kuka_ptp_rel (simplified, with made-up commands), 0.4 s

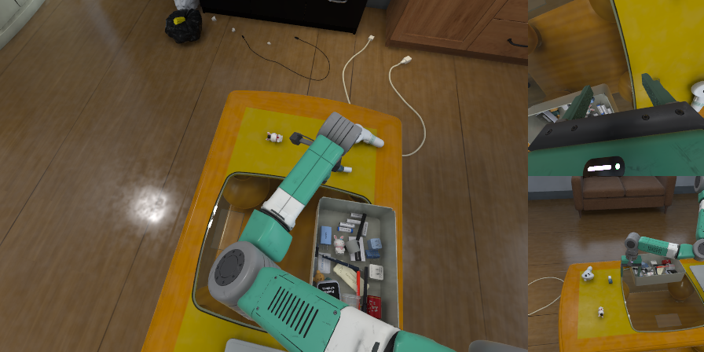R joints 8 46 99 105 -41 -94 -111, 142 -400 154, 7 -2 -100, -5 -100 2, 87. Torso joints 10. Base. Camera 213 -58 851, 9 -40 -91, -97 -22 0

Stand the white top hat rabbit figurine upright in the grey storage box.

PTP_REL {A1 11.02, A2 4.14, A3 -1.57, A4 -16.33, A5 5.15, A6 10.26, A7 6.15}
GRIP(72.6)
